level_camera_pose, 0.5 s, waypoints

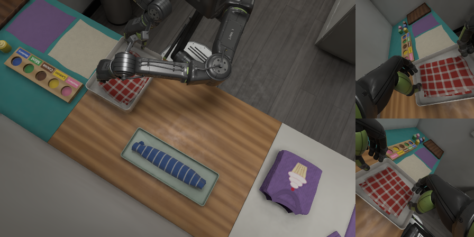R -146 837 566, 0 99 -12, -95 4 31, 32, tips 15 23 124, 21 70 126, 4 71 125, -13 71 121, -27 73 109. L -224 836 428, 7 99 9, 94 -4 -33, 33, tips 15 -23 124, 21 -71 125, 4 -70 125, -13 -71 122, -28 -73 109. Base. Camera 1820, 3 96 29, 100 -3 0
R464709392500599488405504531032t500500500i500500500m500500500r500500500l500500500 L444709357507599509594496467033t500500500i500500500m500500500r500500500l500500500 B500500500

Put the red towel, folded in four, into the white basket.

R466706390497599489406501533033l499499500 L447706355504599510594499467033l500500501
